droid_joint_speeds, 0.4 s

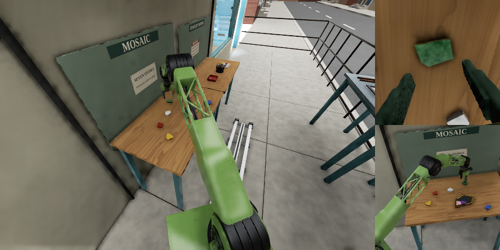R joints -4 63 58 0 59 20, 1113 79 904, 0 0 -100, -27 -96 0, 69. Torso joints 685. Base. Head -14 44. Camera 20 175 1610, 70 -17 -70, -24 -97 0

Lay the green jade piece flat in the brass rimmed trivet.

[0.01, 0.07, -0.09, 0.00, 0.01, 0.01, 0.33, 0.000, 0.000, 0.000, 0.000, 0.00, 0.00]
